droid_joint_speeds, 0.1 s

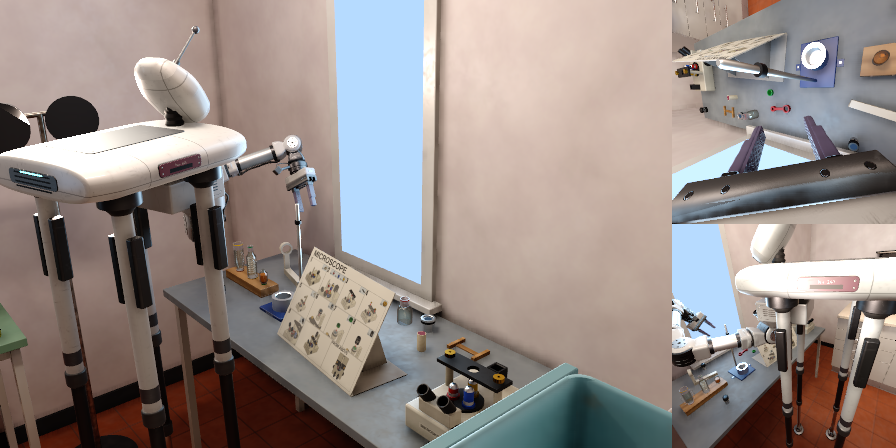R joints -55 92 75 97 52 97 137, 682 -41 326, -31 -46 -83, 3 87 -49, 55. Torso joints 673. Base. Camera -1063 -1397 1026, 77 55 -33, 57 -82 -3

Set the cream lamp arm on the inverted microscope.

[0.02, 0.00, 0.01, -0.01, 0.01, 0.00, 0.00, 0.50, 0.000, 0.012, 0.039, -0.01]
